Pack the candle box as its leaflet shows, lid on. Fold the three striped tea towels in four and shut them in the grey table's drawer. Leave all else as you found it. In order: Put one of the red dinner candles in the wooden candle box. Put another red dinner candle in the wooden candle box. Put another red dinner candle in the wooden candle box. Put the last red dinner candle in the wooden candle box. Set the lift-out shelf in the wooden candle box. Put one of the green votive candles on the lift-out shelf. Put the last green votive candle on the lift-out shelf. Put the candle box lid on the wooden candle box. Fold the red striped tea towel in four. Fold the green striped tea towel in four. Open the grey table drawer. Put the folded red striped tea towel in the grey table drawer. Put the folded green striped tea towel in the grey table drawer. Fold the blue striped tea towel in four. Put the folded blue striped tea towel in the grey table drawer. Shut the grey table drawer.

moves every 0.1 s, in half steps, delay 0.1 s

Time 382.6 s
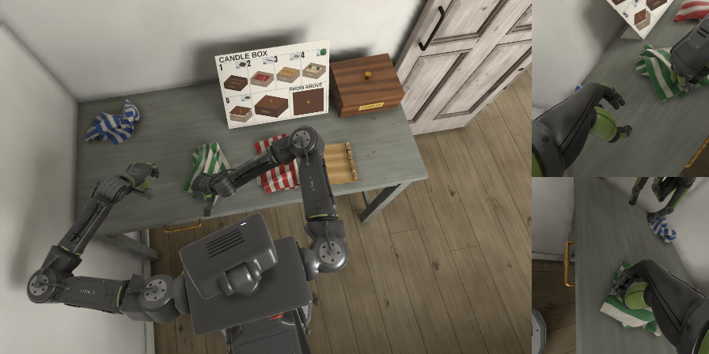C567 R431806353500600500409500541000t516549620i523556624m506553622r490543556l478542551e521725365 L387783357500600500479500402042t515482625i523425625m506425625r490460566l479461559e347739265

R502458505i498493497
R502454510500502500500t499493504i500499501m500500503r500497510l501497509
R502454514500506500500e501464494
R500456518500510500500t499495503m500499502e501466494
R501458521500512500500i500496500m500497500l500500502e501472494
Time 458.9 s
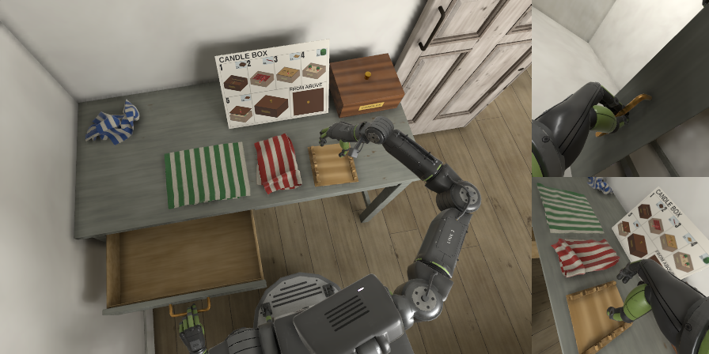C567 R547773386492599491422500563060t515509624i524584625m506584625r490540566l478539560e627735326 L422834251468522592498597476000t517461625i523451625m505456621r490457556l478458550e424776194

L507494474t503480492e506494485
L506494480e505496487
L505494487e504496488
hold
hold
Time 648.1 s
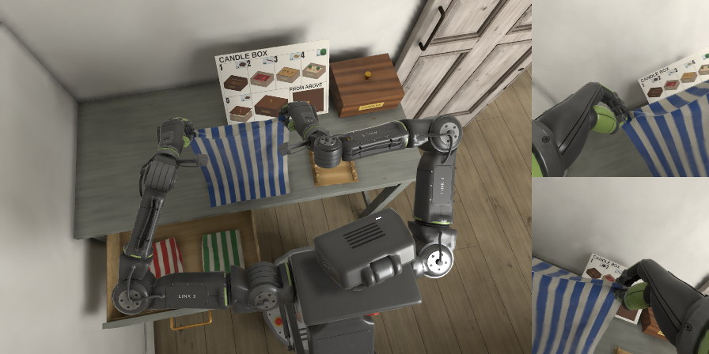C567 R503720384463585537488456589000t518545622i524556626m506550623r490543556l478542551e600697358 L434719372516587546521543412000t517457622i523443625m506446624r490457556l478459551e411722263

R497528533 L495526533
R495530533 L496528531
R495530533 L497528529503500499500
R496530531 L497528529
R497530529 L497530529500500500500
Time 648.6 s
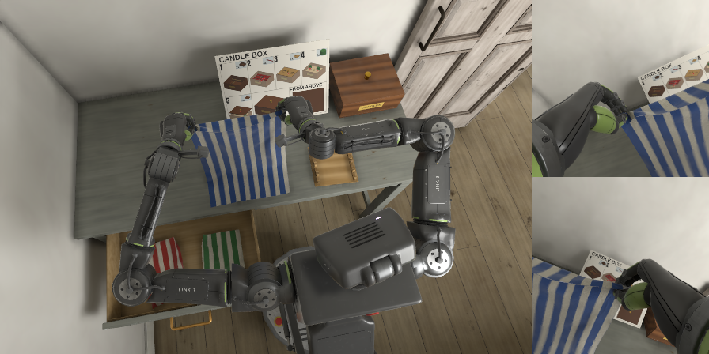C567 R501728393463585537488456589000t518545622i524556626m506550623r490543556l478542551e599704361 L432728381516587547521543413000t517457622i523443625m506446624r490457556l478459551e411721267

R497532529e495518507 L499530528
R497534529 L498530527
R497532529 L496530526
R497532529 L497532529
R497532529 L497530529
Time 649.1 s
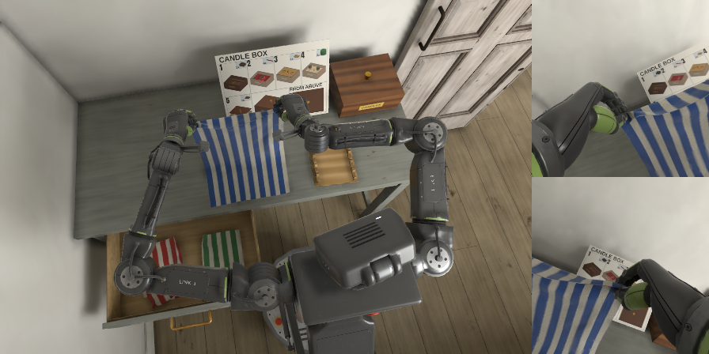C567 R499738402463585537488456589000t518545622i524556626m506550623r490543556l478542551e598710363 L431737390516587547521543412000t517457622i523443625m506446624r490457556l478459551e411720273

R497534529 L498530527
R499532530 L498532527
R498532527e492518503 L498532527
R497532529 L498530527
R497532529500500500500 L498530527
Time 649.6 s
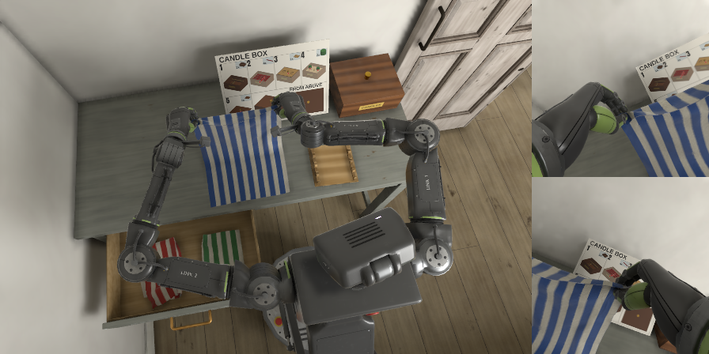C567 R497748411462585537488456589000t518545622i524556626m506550623r490543556l478542551e596716364 L429747398516587547521543412000t517457622i523443625m506446624r490457556l478459551e412721279

R497532529 L497530529
R498528525 L498526525
R500524522 L498522521
R499516513 L499514513
R501508507 L500506506
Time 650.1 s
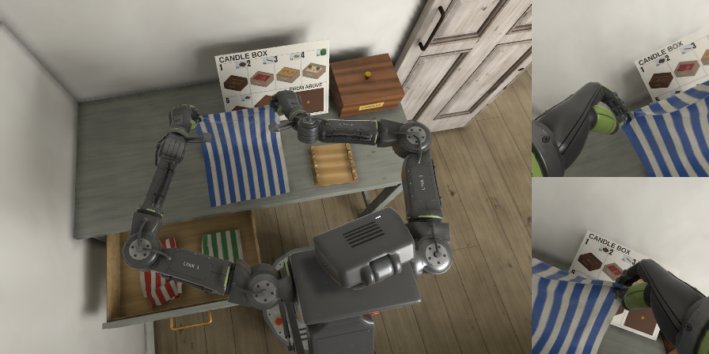C567 R496756418463585536488457589000t518545622i524556626m506550623r490543556l478542551e594722365 L428754405516587547521543412000t517457622i523443625m506446624r490457556l478459551e414721286

L502502501
R503498499
R503498499
hold
hold
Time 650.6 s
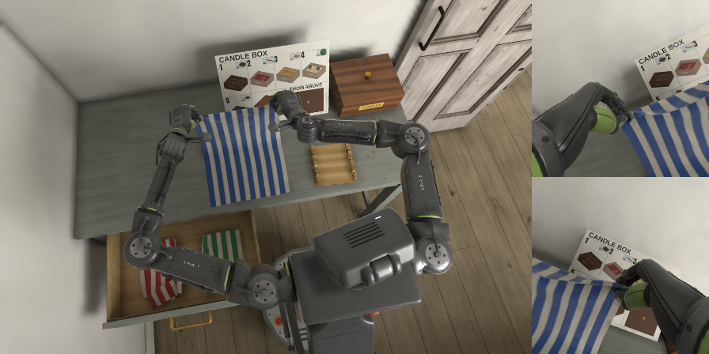C567 R496756418463585537488456589000t518545622i524556626m506550623r490543556l478542551e594722365 L428755405516587547521543412000t517457622i523443625m506446624r490457556l478459551e414722286

hold
L504496500
hold
L505496498
hold
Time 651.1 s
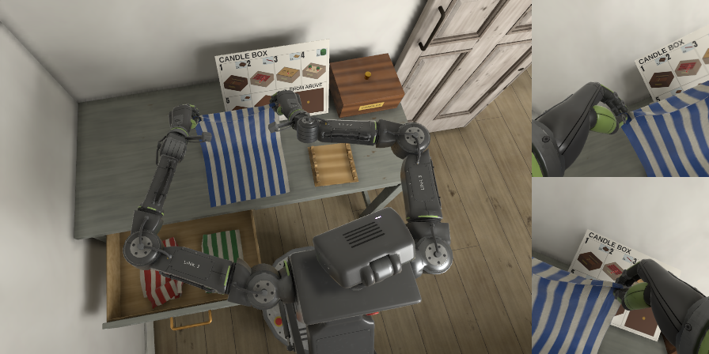C567 R496756418463585537488456589000t518545622i524556626m506550623r490543556l478542551e594722365 L428755405516587547521543412000t517457622i523443625m506446624r490457556l478459551e414721286

hold
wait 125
R504500495 L503498493
R505502489 L505502489
R506506479e504496500 L506506479
R507510468 L506510470
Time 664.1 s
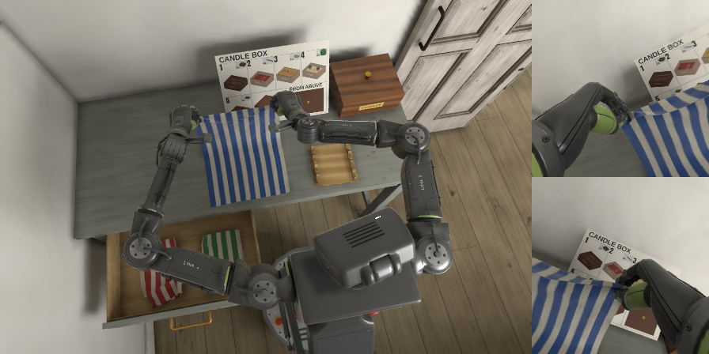C567 R496757417463585537488456589000t518545622i524556626m506550623r490543556l478542551e595722365 L428756404516587547521543412000t517457622i523443625m506446624r490457556l478459551e413722284

R509512463 L507514462
R509516458 L510516459
R510516459 L511516457
R510518461 L509518456
R510518461e502506501 L509520458498500499500
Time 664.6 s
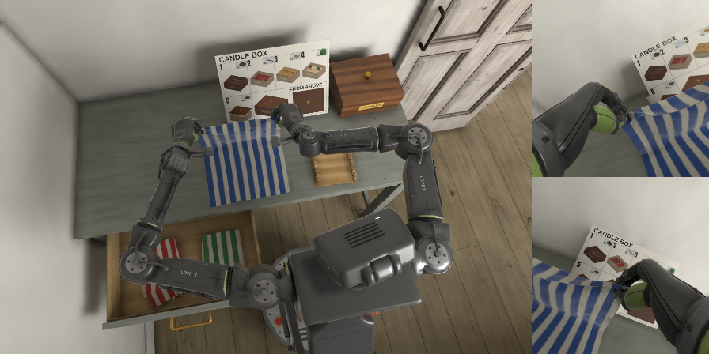C567 R498762407462585537488456589000t518545622i524556626m506550623r490543556l478542551e597724365 L430760393516587547521544413000t517457622i523443625m506445624r490457556l478459551e411726274

R508520460e502508501 L509522463496500500500
R507522462e497512501 L508524464491500501500
R508528464e497514501 L508526464489500500500
R508526464e497516501 L510526465489500500500
R508526464e496514500 L510528465487500499500
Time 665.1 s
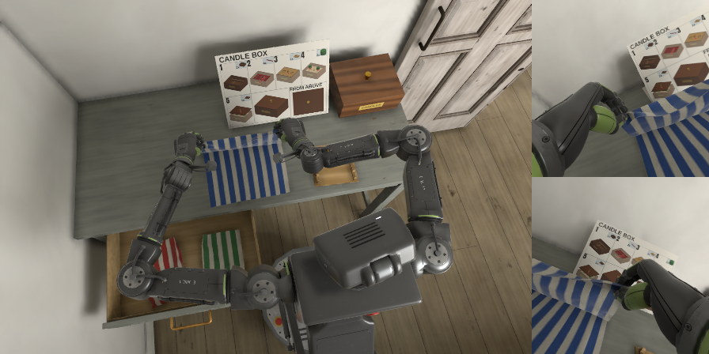C567 R500769397463585537488456589000t518545622i524556626m506550623r490543556l478542551e597728366 L431768383516590541522538410000t517457622i523443625m506445624r490457556l478459551e410729267

R508526464 L508526464489498500500
R508528464 L508526464489498500500
R508526464 L508524464488500502500
R508528464 L507528466487500501500
R507528466 L509528467485500500500
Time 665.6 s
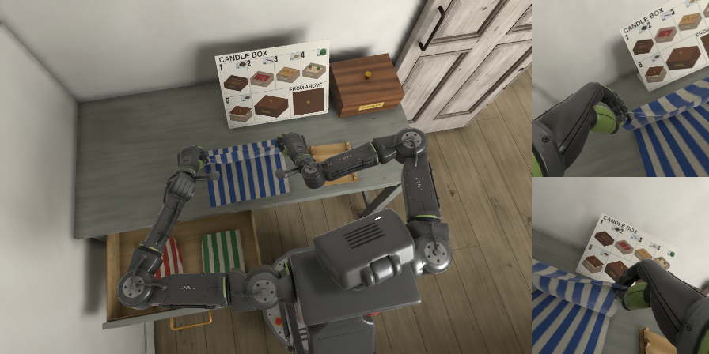C567 R502777387462585537488456589000t518545622i524556626m506550623r490543556l478542551e596733366 L433776373515594532522528407000t517457622i523443625m506445624r490457556l478459551e410731262

R507528466e487514499 L509528467482500501500
R507530466 L508526469482502501500
R507530468 L508528469480502502500
R507530468 L508528469480500502500
R508530469 L508528469480500502500
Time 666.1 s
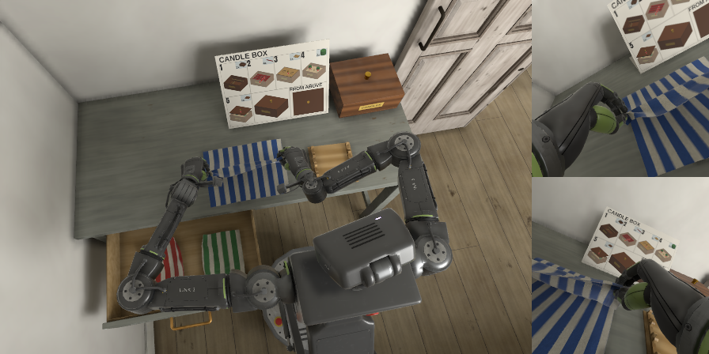C567 R503785378462585537488456589000t518545622i524556626m506550623r490543556l478542551e594739365 L435785364514598515522511403000t516457622i523443625m506445624r490457556l478459551e411731261

R508532469 L508528469480502502500
R507530468e486520497 L508528469480502502500
R508532469e484518496 L508528469486500503500
R508530471 L508528469493500501500
R507530473 L506528470
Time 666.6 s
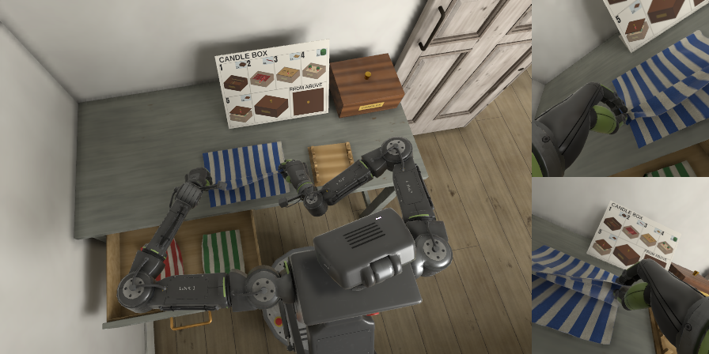C567 R505795370463585537488456589000t518545622i524556626m506550623r490543556l478542551e591745364 L436794355513599499521496402000t516457622i523443625m506445624r490457556l478459551e411732260

R505524476 L506522474
R505518483 L505516483
R504508491 L505508489
R504504495
L503498497
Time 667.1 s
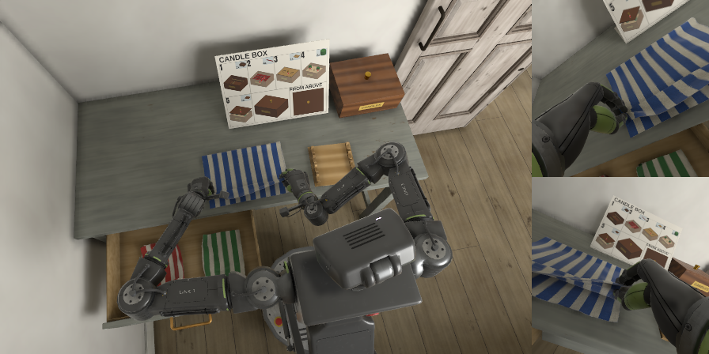C567 R505800365463585537488456589000t518545622i524556626m506550623r490543556l478542551e590749363 L437799350513599498521495402000t516457622i523443625m506445624r490457556l478459551e411733257

hold
L501498498
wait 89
L503500499
R503500499 L503502499
R503504499 L503508497499500502500
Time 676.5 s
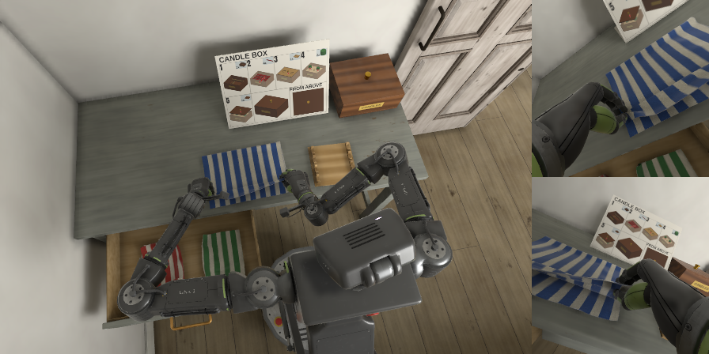C567 R505800365463585537488456589000t518545622i524556626m506550623r490543556l478542551e590749363 L437799350513599498521495402000t516457622i523443625m506445624r490457556l478459551e411733257

R503508497 L503512497
R502510496 L503516497498500504500
R502510496 L502518494
R503510497 L503516497500500504500
R503508497e496498500 L503512497
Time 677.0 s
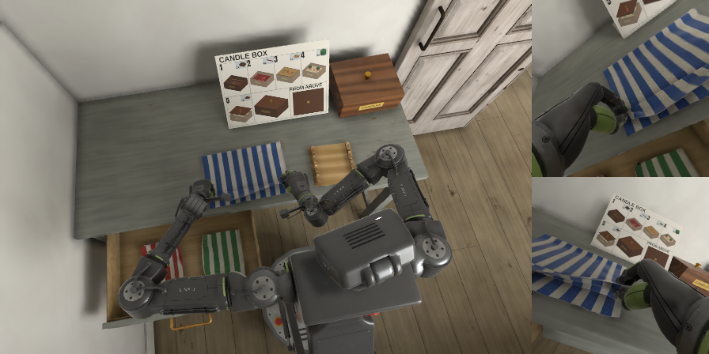C567 R506803365463585537488456589000t518545622i524556626m506550623r490543556l478542551e589752363 L437804350510599497521495402000t516457622i523443625m506445624r490457556l478459551e411733259

R503506497e494498500 L503508497499500502500
L502506496
R501500498
hold
hold
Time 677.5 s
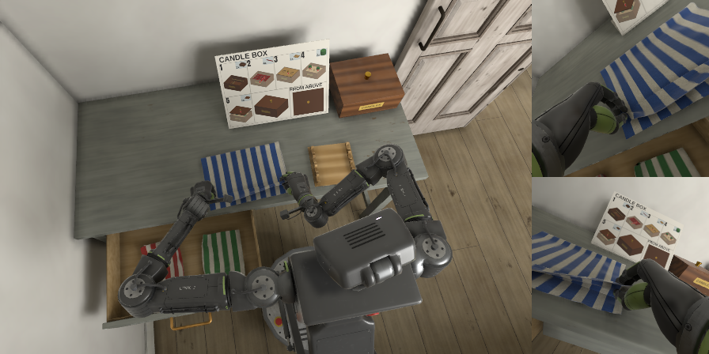C567 R506805365463585537488456589000t518545622i524556626m506550623r490543556l478542551e589751363 L438806349509600497522495402000t516457622i523443625m506446624r490457556l478459551e411733260

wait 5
Rt500514493i497489495m500495497r500500501l500500501 Lt501484494i499510497m500507497r500500501l500500501
R502500496t498503499i499496498m500502500r500498504l501498503 L501500498t500496498i500503498m500501499r499500503l500500503
R502500494t497490502i500503500m500509502r500498508l501499505 L502500496t499508501i500497500m500495501r500502508l501502507
R504500491t497486503i500505500m500511503r500498508l500498504 L502500494t498512502i500494500m500492501r500503508l501502505
R504498484t496481503i500508500m501515503 L504498491t498516502i500491501m500490501r500502506l500501503
R506494479t499490501i500506500m500508501l500500502 L505494489t499511502l500500502
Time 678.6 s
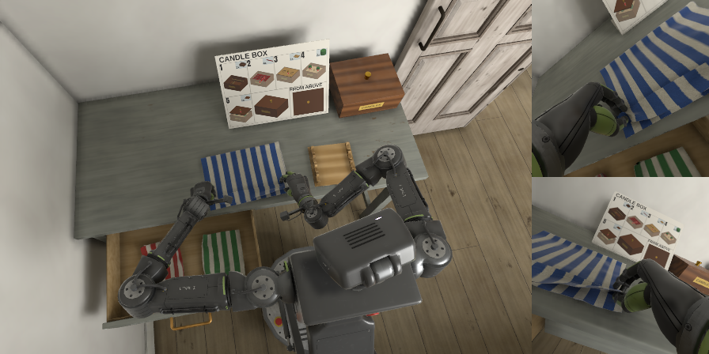C567 R506805363463585537488456589014t515533624i524561625m506562626r490540565l478540556e588752363 L438806348509600497522495402015t515467624i524438625m506438625r490460565l478461557e411733259

R507494473t500495500i500504500m500504500r500500501l500500502 L505492487t500505500i500497500r500500502
R508492469i500502500m500501500r500500501 L506492485i500499500r500500501
R508488471t500499500l500500501 L505488483l501500501
R506480474t500497500i500503500m500503500l501500501e487496499 L504480484t500502500i500497500m500498500
R504464484e490480504 L504468491
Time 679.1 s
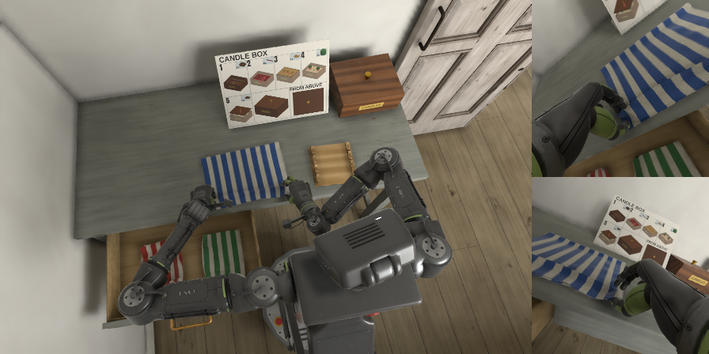C567 R507802355462585537488456589024t515527624i524566625m506567626r490540566l478540558e586754362 L438804345509600497522495402024t515473624i524434625m506433625r490460566l479461559e411733254

R502450494t500496500i500504500m500504500e495472507 L503458499t500504500i500496500m500496500
R501444498l500499501e498474506 L503454499
R503442499t500496500i500504500m500504500e500472506 L503452499t500504500i500496500m500496500
R503442499e500470506 L503452499
R503446499e501470507 L502452501t500504500i500496500m500496500
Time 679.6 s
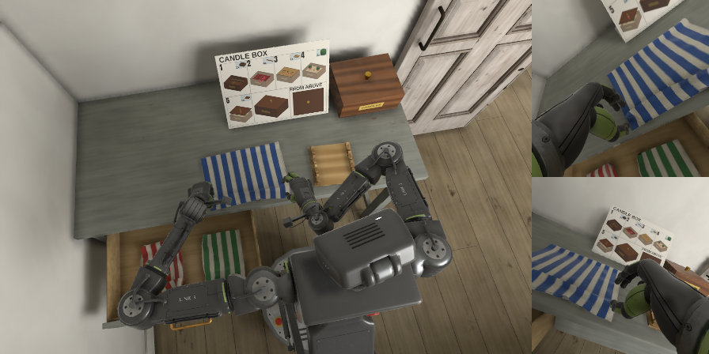C567 R508788355463585536488457589035t515522624i524572625m506572626r490540566l478539560e586746364 L438792344509600497522495403034t515478624i524428625m506428625r490460566l479461559e412733251

R503466499 L503452499i500498500
L503456499
L503474499
hold
L503496499
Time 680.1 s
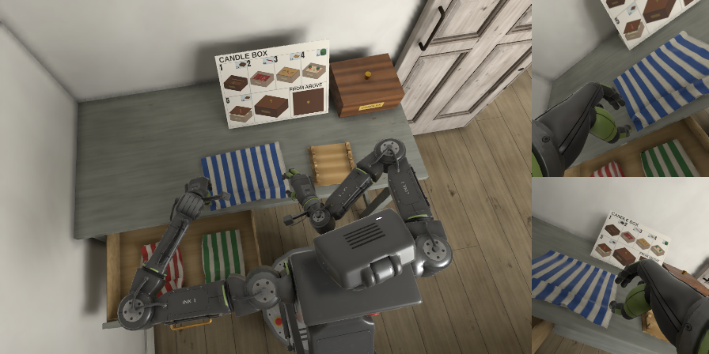C567 R508783355463585537488456589036t515521624i524572625m506573626r490540566l478539560e586743364 L438783344509600497522495403040t515480624i524426625m506425625r490460566l479461559e412733251

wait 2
B500499504
B501497512
B501495522
B502492530
R503496499 B502490537
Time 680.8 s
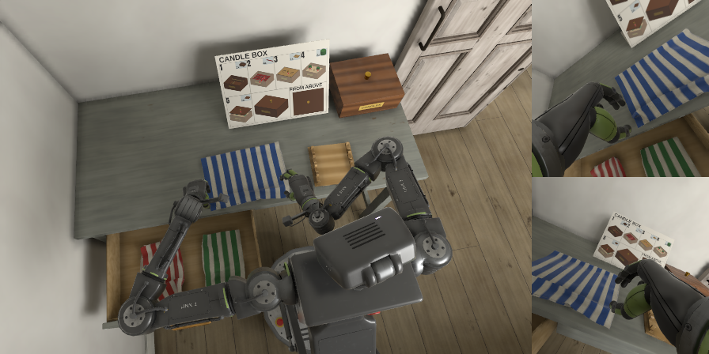C567 R505784353461585535484457589036t515521624i524572625m506573626r490540566l478539560e582743367 L436783340509600497526495404040t515480624i524426625m506425625r490460566l479461559e415733244

B503489545
B503487552
B504485559
B504484564
B504483569
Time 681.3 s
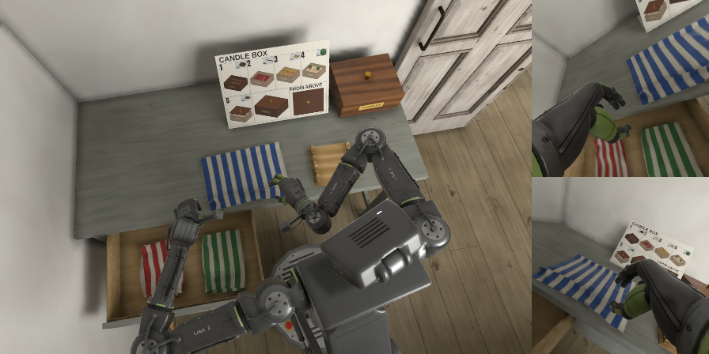C567 R495783347455585526467456584036t515521624i524572625m506573626r490540566l478539560e567743376 L431783321510600499545495411040t515480624i524426625m506425625r490460566l479461559e429733221

B505482573
B505482576
B505481579
B506480580
B506480580
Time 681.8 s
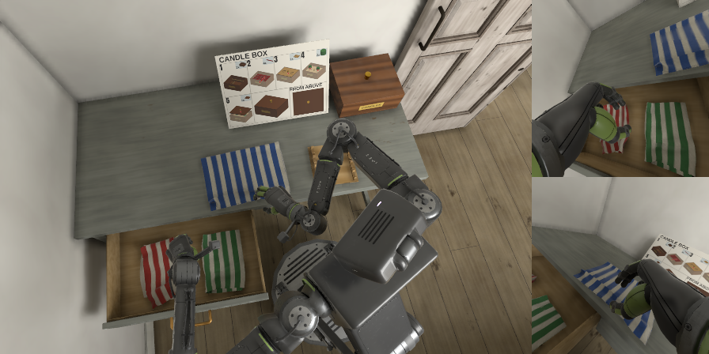C567 R483783334449585512444456570036t515521624i524572625m506573626r490540566l478539560e543743383 L429783290510600502568495427040t515480624i524426625m506425625r490460566l479461559e457733194

B505480579
B505481578
B505481577
B505482572
B505483567
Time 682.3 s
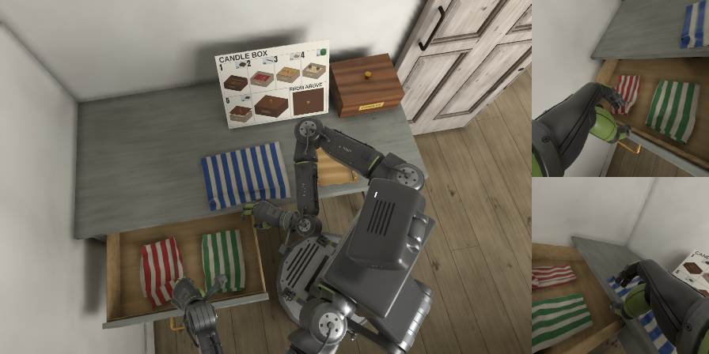C567 R475783318448585497426456551036t515521624i524572625m506573626r490540566l478539560e518743383 L437783260509600505587495451040t515480624i524426625m506425625r490460566l479461559e492733177

B504485562
B504486557
B503488551
B503489543
B502491535
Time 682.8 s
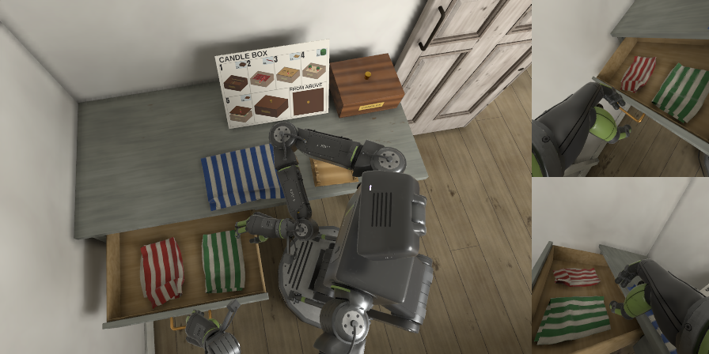C567 R472783306450585485416456533036t515521624i524572625m506573626r490540566l478539560e501743378 L448783240507600507596495472040t515480624i524426625m506425625r490460566l479461559e519733171

B501493527
B501496519
B501498511
hold
hold
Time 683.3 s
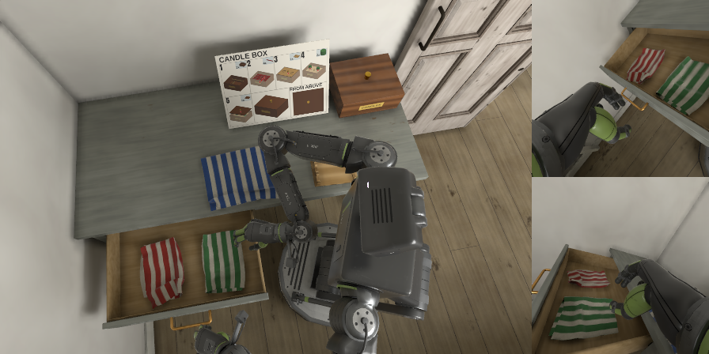C567 R472783301451585481414456526036t515521624i524572625m506573626r490540566l478539560e496743376 L453783234507600507598495479040t515480624i524426625m506425625r490460566l479461559e527733170

hold
hold
R502498510500498500500 L504498512
R501498518502496498500t500499500i500501500m500501500 L505498524t500501500i500499500m500499500
R497498532504492494500 L508498544
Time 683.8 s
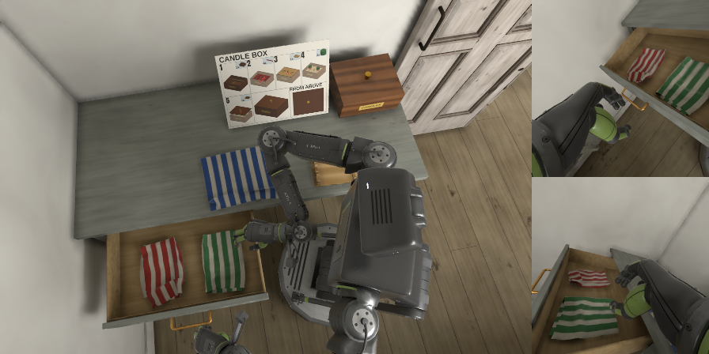C567 R472783302452585481414457525036t515521624i524572625m506573626r490540566l478539560e497743379 L453784235507600507598495479040t515480624i524426625m506425625r490460566l479461559e525733171

R494498546504488492500t500498500i500502500m500502500 L511498564t500502500i500498500m500499500
R495498560504484492500e535466583 L513498580500500502500
R495500566506482492500t500498500i500502500m500502500e546462588 L516500587t501502500i500498500m500498500
R495500568508482490500e554462586 L516500589
R493498568508482490500t500497500i500502500m500502500e560464584 L516500591t500502500i500498500m500498500
